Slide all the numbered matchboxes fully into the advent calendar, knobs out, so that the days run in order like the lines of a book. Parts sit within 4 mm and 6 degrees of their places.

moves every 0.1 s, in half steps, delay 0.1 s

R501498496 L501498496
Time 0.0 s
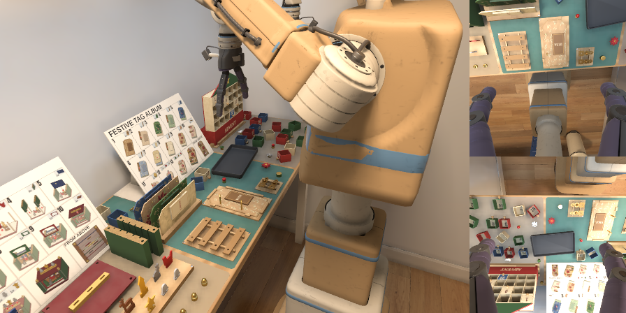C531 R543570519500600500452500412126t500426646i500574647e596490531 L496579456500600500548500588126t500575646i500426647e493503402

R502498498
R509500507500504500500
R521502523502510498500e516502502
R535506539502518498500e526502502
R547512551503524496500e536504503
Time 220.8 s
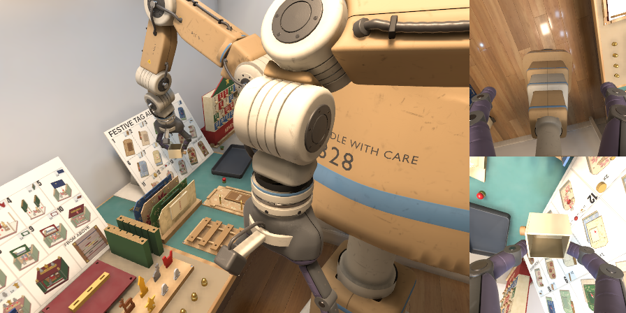C531 R449631504502591542400500506041t500470646i500528647e470516469 L510590319500600500428500569126t500575646i500426647e561513304

B443477440
B442477439
B444477440
B446478442
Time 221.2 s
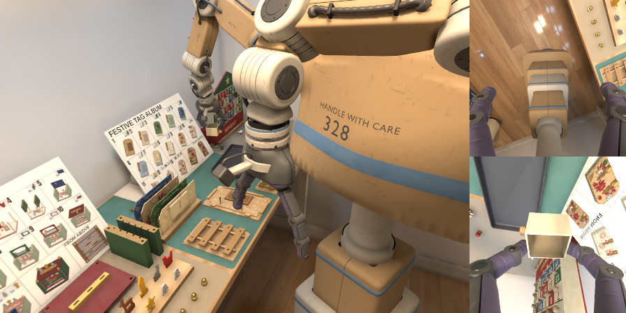C531 R482631546509591541403500523041t500470646i500528647e497515507 L511590354500600500441500580126t500575646i500426647e558513330

B447478444
B452481450
B460484458
B467486465
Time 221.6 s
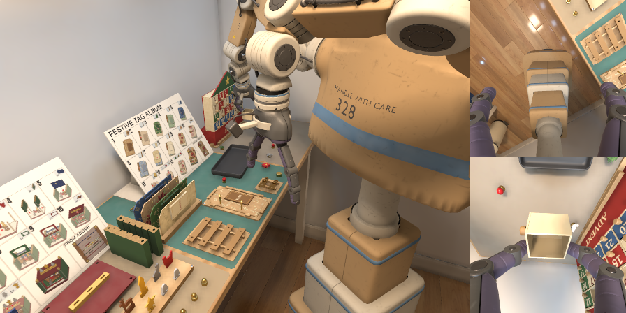C531 R518631579516591539407500538041t500470646i500528647e526515537 L516590384500600500454500589126t500575646i500426647e560513352

B476489474
B484493483
hold
hold
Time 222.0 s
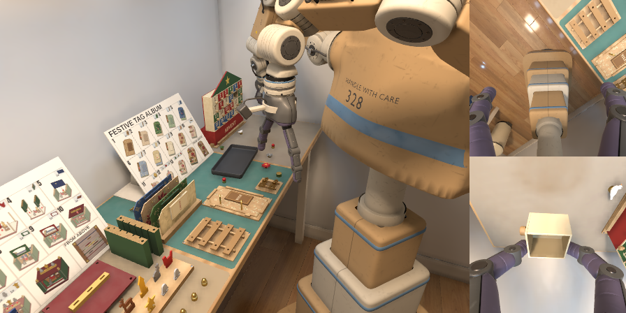C531 R535631591518591538410500544041t500470646i500528647e537515546 L520590397500600500460500592126t500575646i500426647e561513360

hold
hold
hold
hold
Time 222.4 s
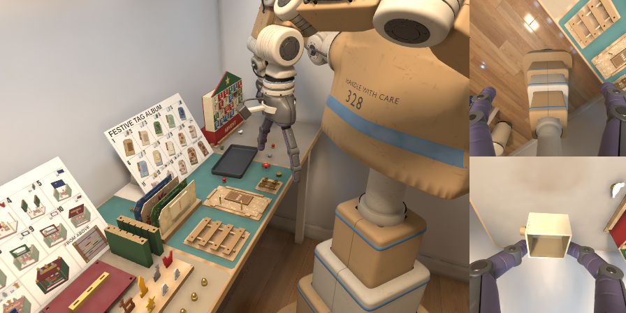C531 R535631591518591538410500544041t500470646i500528647e537515546 L520590396500600500460500592126t500575646i500426647e561513360

hold
hold
hold
hold
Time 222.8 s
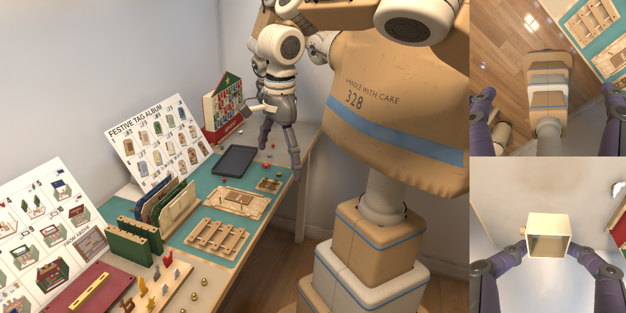C531 R535631591518591538410500544041t500470646i500528647e537515546 L520590396500600500460500592126t500575646i500426647e561513360

R504502499
R504524501
R504548501500500502500
R504572501498500502500
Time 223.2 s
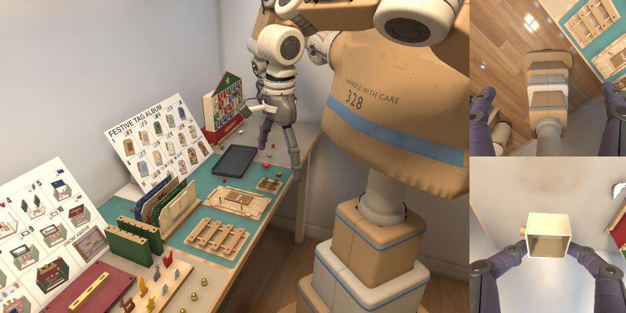C531 R535635591518591538410500544041t500470646i500528647e536520549 L520590396500600500460500592126t500575646i500426647e561513360

R504584501498500502500
R504590501498500502500
R504586501
R506572499500500502500
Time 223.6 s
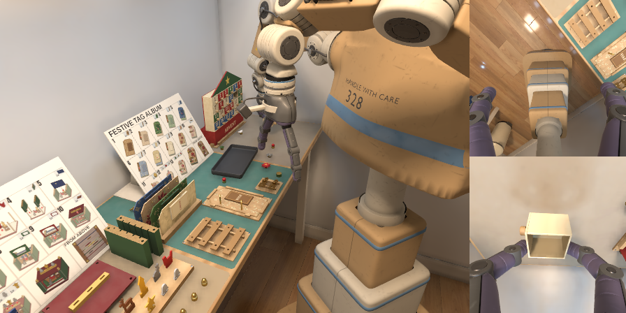C531 R535653591518592536410500544041t500470646i500528647e535537554 L520590396500600500460500592126t500575646i500426647e561513360

R504552499
R502540498
R502532498t500506499i500492498
R502520498t500502500i500497500
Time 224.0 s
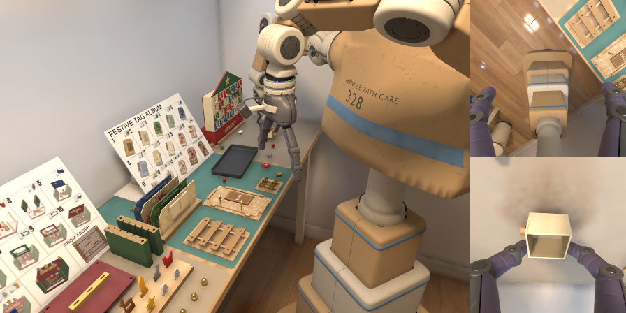C531 R535665591517592536410500544041t500470646i500528647e536547556 L520590396500600500460500592126t500575646i500426647e561513360

Rt500499500i500501500
Rt500497500i500503500
R502496498500500502500t500495500i500505500
Rt500492499i500509499
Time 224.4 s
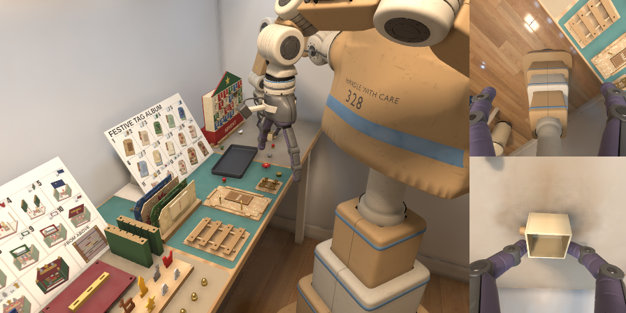C531 R535666591517592536410499544046t500468646i500530647e536548556 L520590396500600500460500592126t500575646i500426647e561513360

Rt500495500i500506500
Rt500498500
hold
hold
R505490497t500506500i500494500
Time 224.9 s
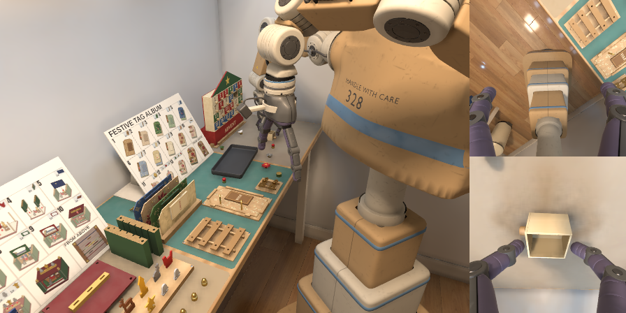C531 R535666591517592536410499544058t500463646i500537647e536548556 L520590396500600500460500592126t500575646i500426647e561513360

R510466489500498500500t500512500i500488500
R517444480500490500500t500512500i500487500
R521454479504460501500t500513500i500487500
R523478481506428501500t500504499i500495499
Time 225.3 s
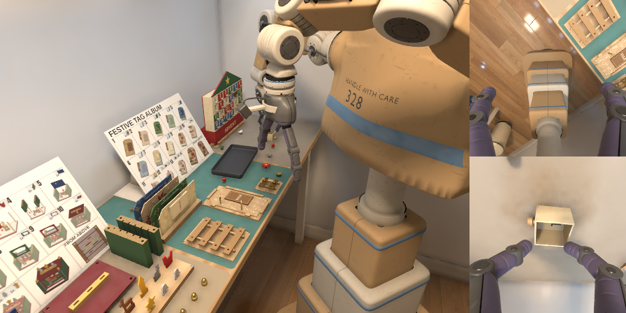C531 R538658588509591540403498525029t500477646i500523647e535538555 L520590396500600500460500592126t500575646i500426647e561513360

R527496484506412503500t500507498i500490497
R528500486506408503500t500502499i500496499
R532500487508406503500t500505499i500493498
R532500489508408503500t500500501i500501501
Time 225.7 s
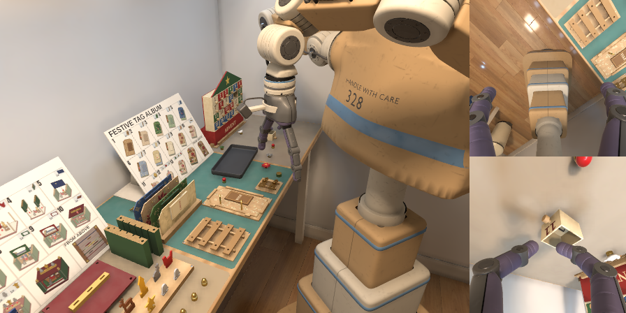C531 R543659585481589541408498461018t500482645i500517645e536541555 L520590396500600500460500592126t500575646i500426647e561513360

R530500488507406505500t500501500i500498500
R528498490507406505500t500498501i500502501
R526498490507418505500i500502501
R520500491505438505500t500499501
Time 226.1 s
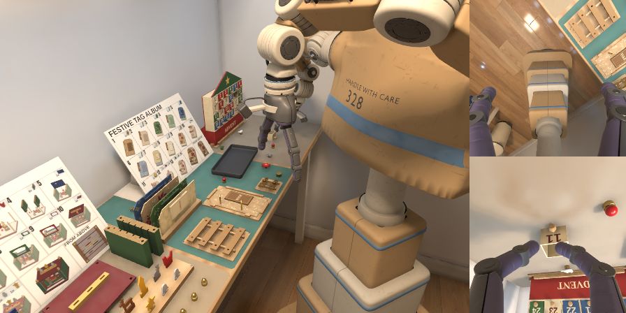C531 R547659583461587528441500419021t500481646i500517646e542555559 L520590396500600500460500592126t500575646i500426647e561513360

R513500492502462502500
hold
hold
hold
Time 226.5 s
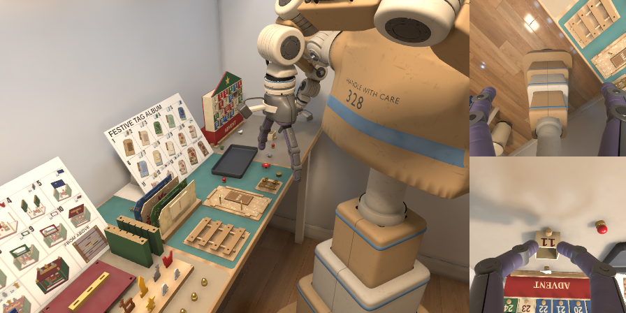C531 R548659582456587522456500410022t500480646i500519647e545559559 L520590396500600500460500592126t500575646i500426647e561513360

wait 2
R502498500
R504498501
R504498501
hold
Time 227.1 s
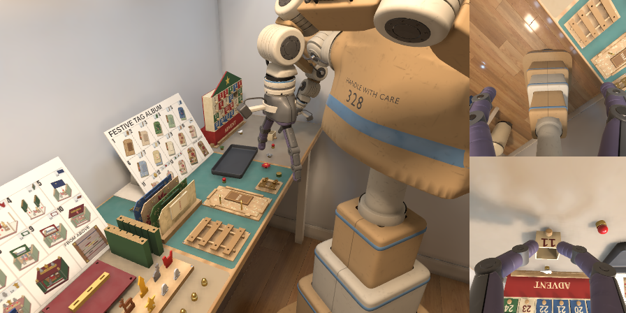C531 R548659583456587522456500410022t500480646i500519647e545559559 L520590396500600500460500592126t500575646i500426647e561513360

hold
hold
R488526502502504502500
R473552504502506502500
R473552506
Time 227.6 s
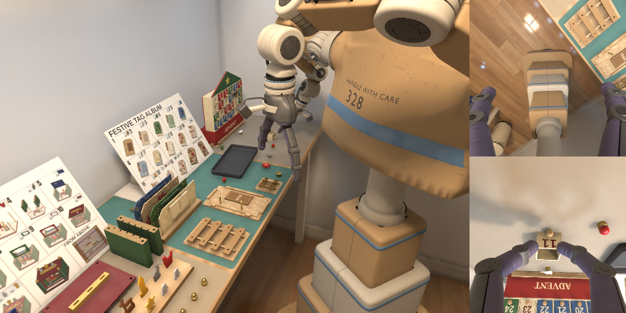C531 R546663583455586523454500411022t500480646i500519647e546562559 L520590396500600500460500592126t500575646i500426647e561513360

R483532506t500506500i500495500
R493516503
R498506502t500506500i500495500
Rt500506500i500495500
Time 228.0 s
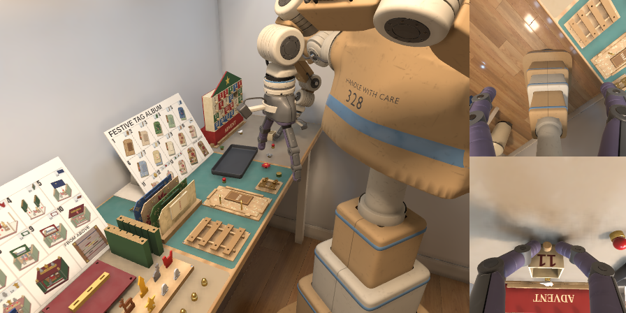C531 R543670584455586523453500412014t500485646i500515647e546564559 L520590396500600500460500592126t500575646i500426647e561513360

Rt500505500i500495500
Rt500506500i500495500
Rt500503498i500496498
Rt500506497i500491496
